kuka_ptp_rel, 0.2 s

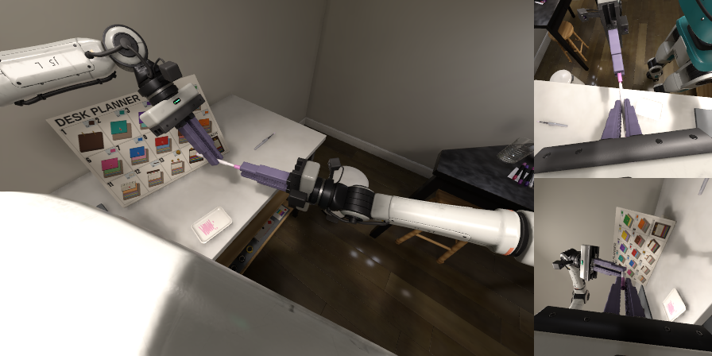R joints 78 20 -112 97 -128 -23 -69, 390 198 1002, -2 100 -4, 0 -4 -100, 9. L joints 106 81 -104 110 -60 77 -64, 390 290 1004, 0 -50 -87, -100 -1 0, 8. Torso joints 382. Base. Head 24 52. Camera 139 31 1345, 57 25 -78, 41 -91 0

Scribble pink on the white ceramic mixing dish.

R: PTP_REL {A1 -0.91, A2 -2.59, A3 1.00, A4 -1.99, A5 0.54, A6 1.03, A7 -0.38}
R: GRIP(0.0)
L: PTP_REL {A1 -0.03, A2 0.03, A3 -0.01, A4 -0.05, A5 0.02, A6 0.00, A7 -0.08}
L: GRIP(0.4)
